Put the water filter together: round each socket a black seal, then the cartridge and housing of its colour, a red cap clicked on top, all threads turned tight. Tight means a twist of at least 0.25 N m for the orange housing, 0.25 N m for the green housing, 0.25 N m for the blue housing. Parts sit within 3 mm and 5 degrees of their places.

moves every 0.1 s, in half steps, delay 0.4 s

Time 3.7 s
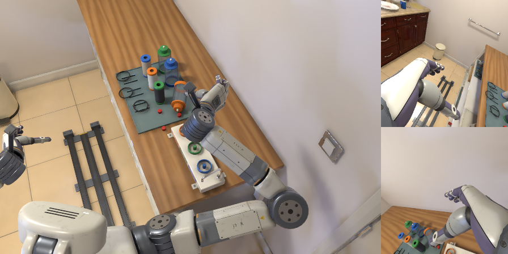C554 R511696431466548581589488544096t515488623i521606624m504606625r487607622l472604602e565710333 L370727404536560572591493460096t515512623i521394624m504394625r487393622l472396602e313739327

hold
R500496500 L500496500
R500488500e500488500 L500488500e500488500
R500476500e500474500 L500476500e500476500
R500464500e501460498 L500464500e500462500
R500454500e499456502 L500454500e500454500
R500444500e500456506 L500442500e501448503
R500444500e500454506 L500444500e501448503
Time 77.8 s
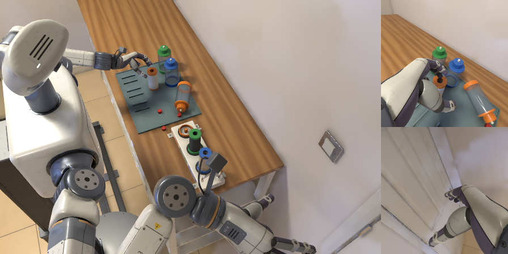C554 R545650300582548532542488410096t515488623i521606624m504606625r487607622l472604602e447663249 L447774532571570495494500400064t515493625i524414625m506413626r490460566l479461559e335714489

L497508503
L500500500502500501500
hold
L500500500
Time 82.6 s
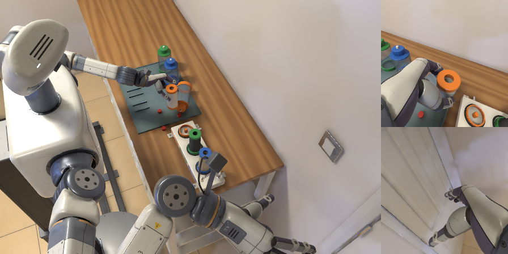C554 R545650300582548532542488410096t515488623i521606624m504606625r487607622l472604602e447663249 L486773484557573461444500417042t514484624i524427626m506425626r490457556l478458551e363728501

L530518447500518500500
L515510473t502485498i500507499
L503502492500502500500
hold
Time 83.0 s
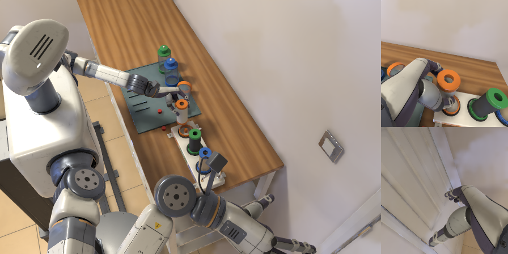C554 R545650300582548532542488410096t515488623i521606624m504606625r487607622l472604602e447663249 L496777467548573451428500430042t514484624i524427626m506425626r490457556l478458551e375735499

hold
L499514502
L501530503498500499500
L500536500
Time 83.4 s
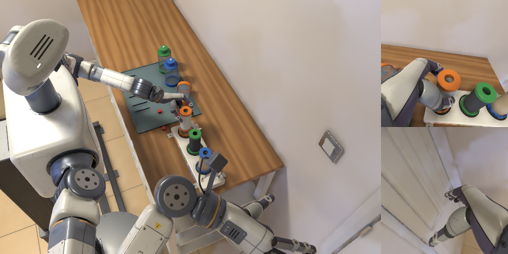C554 R545650300582548532542488410096t515488623i521606624m504606625r487607622l472604602e447663249 L497778464547573450427500432042t515484625i524427626m507426626r490457556l478458551e377737499

L500530500
L498526499
L500524500
L500516500
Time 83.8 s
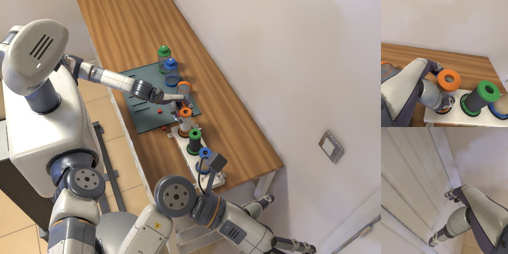C554 R545650300582548532542488410096t515488623i521606624m504606625r487607622l472604602e447663249 L497782465547572449427500432042t515484625i524427626m507426626r490457556l478458551e377738497

hold
hold
hold
Lt500492499i499503499m500504499
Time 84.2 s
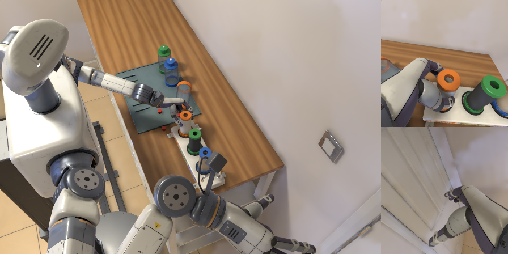C554 R545650300582548532542488410096t515488623i521606624m504606625r487607622l472604602e447663249 L497787465547572449427500432042t515484625i524427626m507426626r490457556l478458551e377740495

L500500500t501500500i500501500m500501500
Lt500502500i500498500m500498500
Lt500504500i500496500m500496500
Lt500508500i500488500m500490500r500501502l500501501
Lt500507500i500490500r500503503l501503503
Lt500502500i500494500m500495500r500502506l501502505
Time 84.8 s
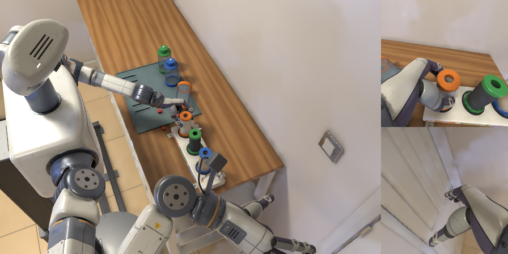C554 R545650300582548532542488410096t515488623i521606624m504606625r487607622l472604602e447663249 L497787465547572449427500432046t515486625i524426626m507425626r490457556l478458551e377740495

Lr500501504
Lr500500503l500500502
Lr500500502l500500503
Lr500500502
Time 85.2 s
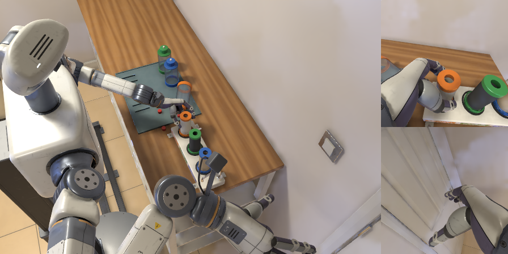C554 R545650300582548532542488410096t515488623i521606624m504606625r487607622l472604602e447663249 L497787465547572449427500432062t515492625i524415626m507415626r490460561l479461555e377740495

Lr500500502l500500503
Lr500500502
L497498501r500500502
L490484511
L479468525i499500500m500501500
L472458535t500494500i499502500m500504499e476448541
L471456543503500503500t500500499i499500500m500501500
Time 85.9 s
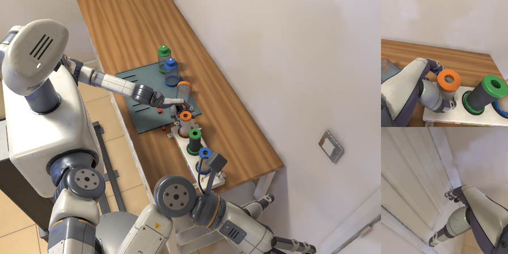C554 R545650300582548532542488410096t515488623i521606624m504606625r487607622l472604602e447663249 L497787465547572449427500432061t515491625i524415626m507415626r490460565l478461559e377740495

L475456563510498509500t500493499i500504499m500504499r500500499l501500499
L481454584516496516500t500502500i500501500m500499500r500500501l501500500
L484458600521494520500r500500501
L485458609522492522500
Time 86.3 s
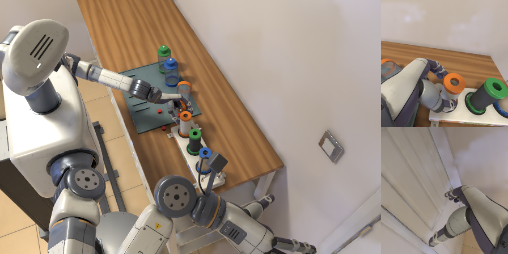C554 R545650300582548532542488410096t515488623i521606624m504606625r487607622l472604602e447664249 L492780471547573450427500432056t515488624i523416626m507418625r490460566l478461559e373732502

L483464615523492525500t500501500
L483470616523492525500
L483480616523492525500
L483486616523492526500
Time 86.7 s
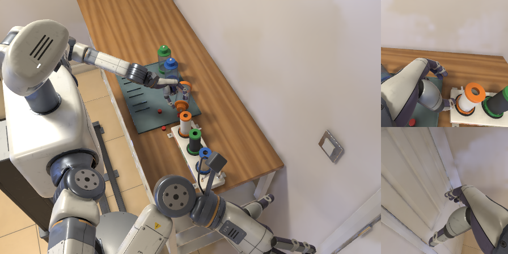C554 R545650300582548532542488410096t515488623i521606624m504606625r487607622l472604602e447664249 L488773487540582460429500429057t515489624i523417626m507417625r490460566l479461559e372716511

L484490619523492526500
L484494619523492526500
L484496619523492526500
L485496615521494526500
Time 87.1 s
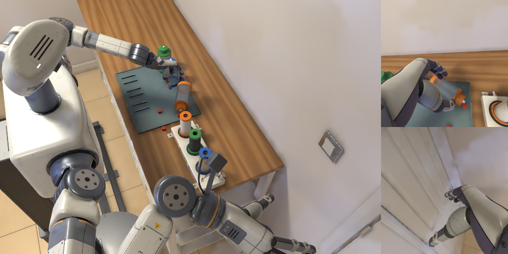C554 R545650300582548532542488410096t515488623i521606624m504606625r487607622l472604602e447664249 L484768513525594477434500425058t515490624i523417626m507417625r490460566l479461559e374706515

L487496603520494523500e528504503
L490496581515494518500
L494498549511496512500
hold
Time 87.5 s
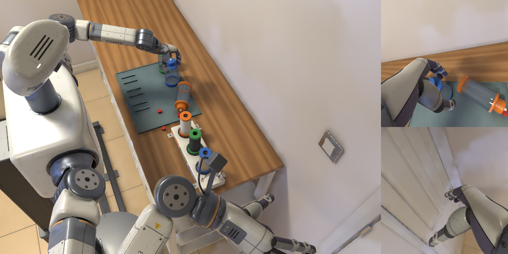C554 R545650300582548532542488410096t515488623i521606624m504606625r487607622l472604602e447664249 L480766537509599492438499422058t515490624i523417626m507417625r490460566l479461559e378706516

hold
hold
hold
L500522500
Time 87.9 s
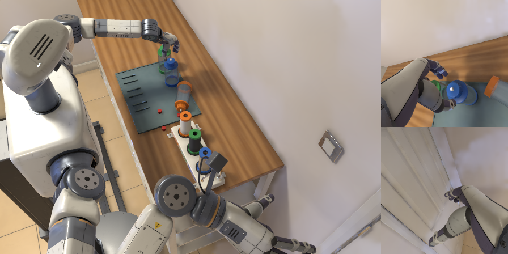C554 R545650300582548532542488410096t515488623i521606624m504606625r487607622l472604602e447663249 L478766549499600500440499420058t515490624i523417626m507417625r490460566l479461559e382707516

L500544500
L501552498
L500542500
L500536500501500498500
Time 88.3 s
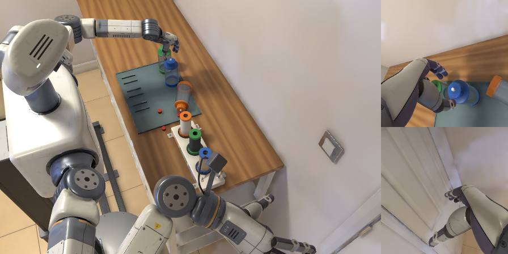C554 R545650300582548532542488410096t515488623i521606624m504606625r487607622l472604602e447663249 L478766549500600500440500420058t515490624i523417626m507417625r490460566l479461559e382707516

L498532499
L498520499
hold
hold
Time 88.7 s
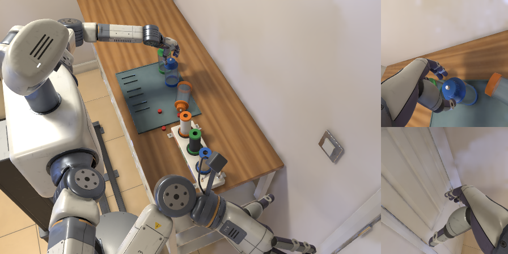C554 R545650300582548532542488410096t515488623i521606624m504606625r487607622l472604602e447663249 L479775548500600500440500420058t515490624i523417626m507417625r490460566l479461559e383711515

Lt500494500i500505500m500506500
Lt500488500i500512500m500512500
Lt500488500i500512500m500512500
Lt500489500m500510500
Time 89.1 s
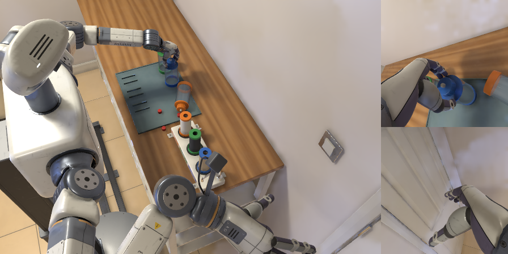C554 R545650300582548532542488410096t515488623i521606624m504606625r487607622l472604602e447663249 L478779548500600500440500420057t515490624i523417626m507417625r490460566l479461559e383712514

Lt500501500i500502500m500501500
Lt501491498i500506499m499504498r500500499l500500499
Lt502479494i499511497m499509496r500500497l500500497
Lt502471491i498514496m499513495
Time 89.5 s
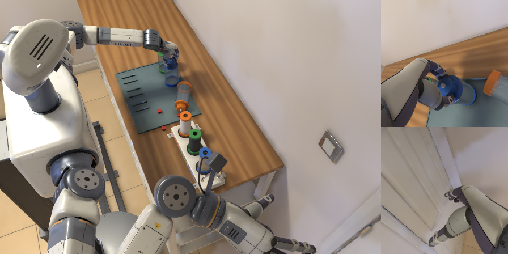C554 R545650300582548532542488410096t515488623i521606624m504606625r487607622l472604602e447663249 L478778548500600500440500420037t515480625i524428626m507428626r490460566l479461559e383712514

Lt502473492r500500497l501500497
Lt502472492i498516496m500514496r500500497
Lr500500497l501499498
Lr500500497l500500498
hold
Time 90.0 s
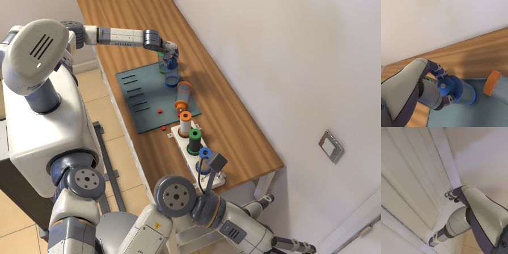C554 R545650300582548532542488410096t515488623i521606624m504606625r487607622l472604602e447663249 L478779548500600500440500420034t515478624i523429625m506429625r490460563l479461557e383712514

Lr500500497l500500498
L500488500
L500466500500502500500
L500436500500510500500r499499499l500499499
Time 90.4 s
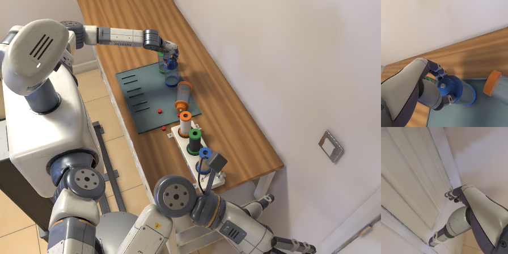C554 R545650300582548532542488410096t515488623i521606624m504606625r487607622l472604602e447663249 L478779548500600500440500420034t515479624i524430625m506430625r491460560l479461554e383712514

L500410500500524500500
L500394500500534500500
L500386500500540500500r500498499l500499499
L502390494500540500500
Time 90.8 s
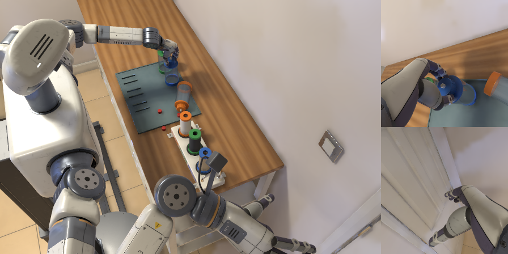C554 R545650300582548532542488410096t515488623i521606624m504606625r487607622l472604602e447663249 L478771548500600500436500423034t515479624i524430625m506430625r490460557l479460552e382709515

L506394483500542500500
L510404463500542500500
L516420440500540500500
L524440415498538499500
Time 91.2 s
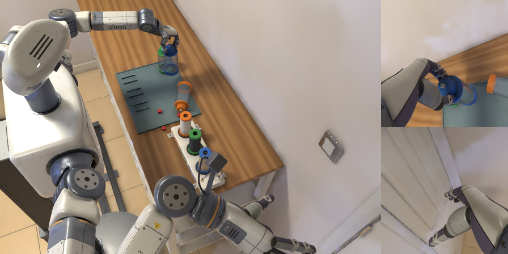C554 R545650300582548532542488410096t515488623i521606624m504606625r487607622l472604602e447663249 L478752548500600500421500439034t515479624i524430625m506430625r490458556l478459551e377699518

L529464400497532501500
L534482391499528502500
L536494385500526500500
L533498387500522500500e534524501
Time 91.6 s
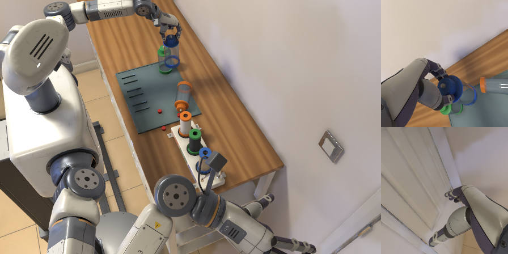C554 R545650300582548532542488410096t515488623i521606624m504606625r487607622l472604602e447663249 L482735535500600500406500466034t515479624i524430625m506430625r490458556l478458551e377695518

L532500384498522499500
L532500384498520499500
L534500385500518500500
L534500385500512500500t501472491r500499499
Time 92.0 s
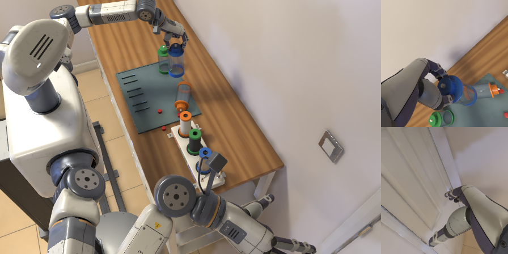C554 R545650300582548532542488410096t515488623i521606624m504606625r487607622l472604602e447663249 L488734516500600501402500480034t515479624i524430626m506430625r490458556l478458551e383699518

L536500385500510500500
L533500387
L533498387
L532498384498498499500
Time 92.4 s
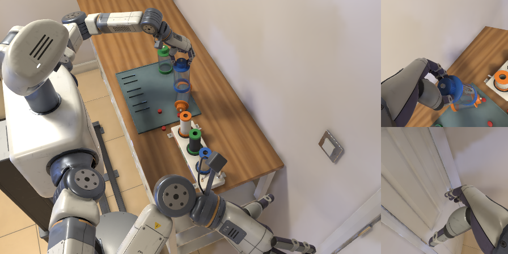C554 R545650300582548532542488410096t515488623i521606624m504606625r487607622l472604602e447664249 L494734493500600501400500492034t515479624i524430625m506430625r490458556l478458551e394707517

L534498385498494499500
L534500385500492500500
L534500385500492500500e604520446
L534500385500492500500
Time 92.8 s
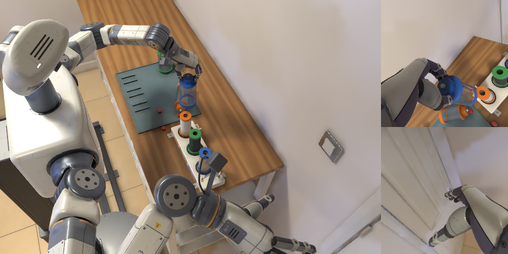C554 R545650300582548532542488410096t515488623i521606624m504606625r487607622l472604602e447664249 L501734471500600500400500494034t514478624i524430626m506429625r490457556l478458551e411714512

L533498387500490500500
L531500386500490500500
L532504384500490500500
L531512394500490500500
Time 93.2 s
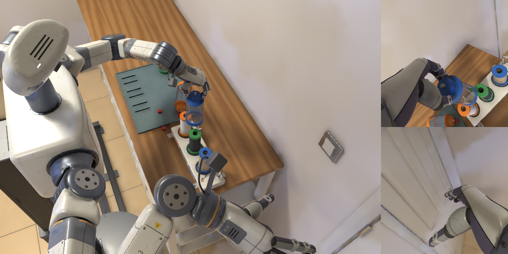C554 R545650300582548532542488410096t515488623i521606624m504606625r487607622l472604602e447664249 L508734448500600500401500489034t514478624i524430626m506429625r490457556l478458551e432719502

L526516409500490500500
L516514440500492500500
L507506471
L502502494500498500500
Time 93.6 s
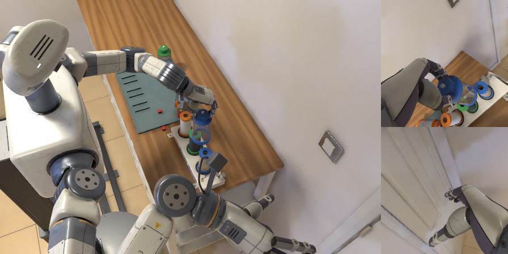C554 R545650300582548532542488410096t515488623i521606624m504606625r487607622l472604602e447664249 L514735426500600500402500482034t514478624i524430626m506429625r490457556l478458551e449722485

hold
hold
L500520500501500498500
L501542498503500497500e485512506
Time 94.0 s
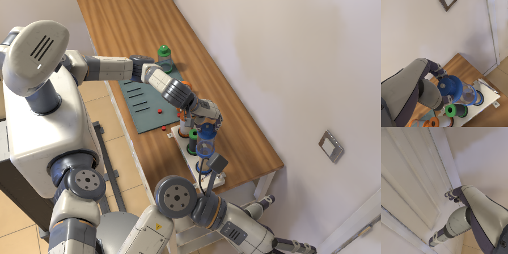C554 R545650300582548532542489410096t515488623i521606624m504606625r487607622l472604602e447664249 L516737418500600500402500478034t514478624i524430626m506429625r490457556l478458551e454723478

L499566497e479522506
L498578499e473528504
L497588501e470536503
L499586502e470534501
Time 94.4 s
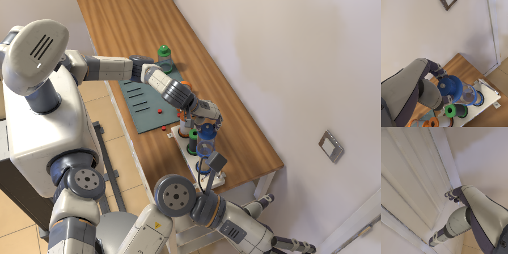C554 R545650300582548532542489410096t515488623i521606624m504606625r487607622l472604602e447664249 L516741418501600501403501478034t514478624i524430626m506429625r490457556l478458551e453724479

L500574500e475528500
L500556500
L500538500
L500530500
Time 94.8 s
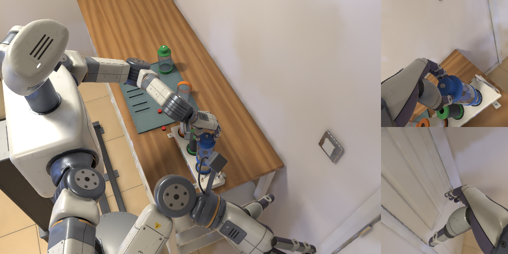C554 R545650300582548532542488410096t515488623i521606624m504606625r487607622l472604602e447664249 L516757418501600502403501478034t514478624i524430626m506429625r490457556l478458551e447731479

L500524500
L500522500
L500514500t503472492m500514495
L500504500
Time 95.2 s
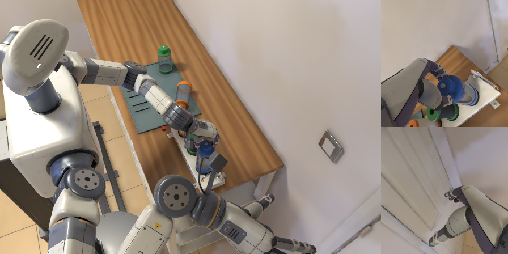C554 R545650300582548532542488410096t515488623i521606624m504606625r487607622l472604602e447663249 L516766418501600502403502478034t514478624i524430626m506429625r490457556l478458551e444734479

hold
hold
L500500500502528501500
L500500500502560501500
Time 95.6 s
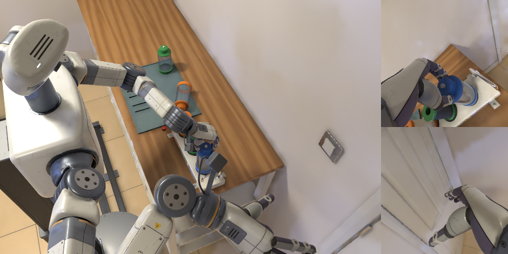C554 R545650300582548532542488410096t515488623i521606624m504606625r487607622l472604602e447663249 L516769418501600502403502478034t515478624i524430626m506429625r490457556l478458551e443735479

L500500500501588503500e483456564
L498502499499602502500
L500502500499604502500
L498500499499602502500
L498500499501600503500e524438523
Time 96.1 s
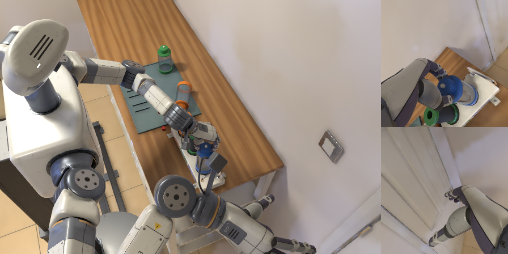C554 R545650300582548532542488410096t515488623i521606624m504606625r487607622l472604602e447663249 L516769418501600502400501503034t515478624i524430626m506429625r490457556l478458551e441731486

L500500500501598503500
L499500502501598503500
L499500502501602503500
L499500502501606503500
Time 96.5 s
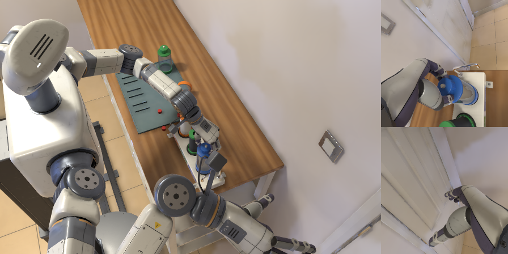C554 R545650300582548532542488410096t515488623i521606624m504606625r487607622l472604602e447663249 L516769418501600502431499572034t515479624i524430625m506430625r490457556l478458551e442720494

L500500500501610503500
L500500500501610503500e572476423
L500500500503610503500
L499500502504612501500e573464406
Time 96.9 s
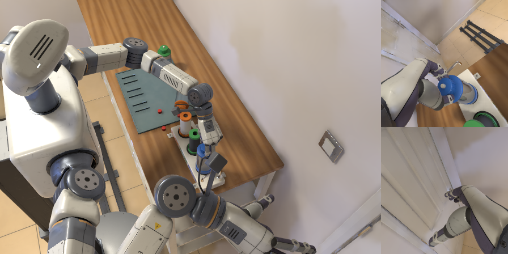C554 R545650300582548532542488410096t515488623i521606624m504606625r487607622l472604602e447663249 L516769418502600502483498598034t516479624i524430626m506430625r490457556l478458551e451715488

L499500502504612501500
L499498502504606501500
L500498500504594501500
L502498501502570501500
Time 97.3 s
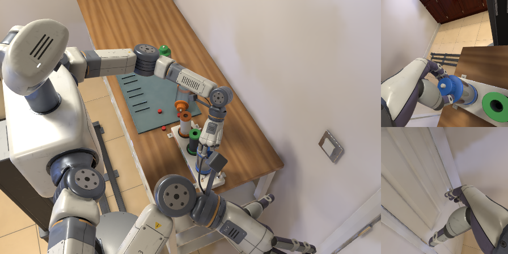C554 R545650300582548532542488410096t515488623i521606624m504606625r487607622l472604602e447663249 L516769418501600501554499584034t516479624i524430626m506430625r490457556l478458551e464711472

L500498500502538501500t500472491
hold
hold
hold
